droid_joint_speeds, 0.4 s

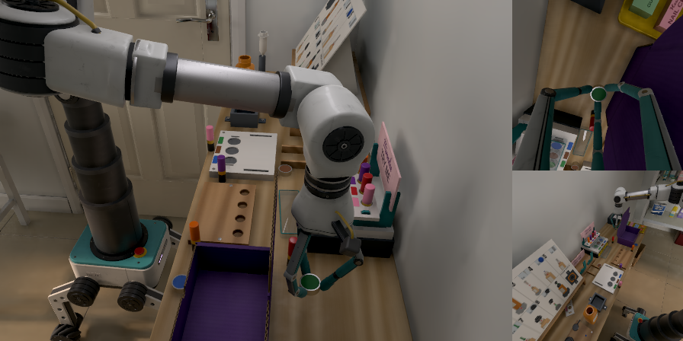R joints 93 57 -106 70 96 -78 -160, 623 -534 937, 0 0 -100, -99 14 0, 28, tips 0 -18 199, 19 11 199, -18 11 199. Torso joints 414. Base. Camera 572 -964 1486, -8 79 -61, 99 10 1

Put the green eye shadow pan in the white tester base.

[0.16, -0.16, 0.04, 0.07, 0.04, -0.17, 0.12, 0.92, 0.000, 0.000, 0.000, 0.000, 0.000, 0.000, 0.000, 0.000, 0.000, 0.001, 0.000, 0.000, 0.000]
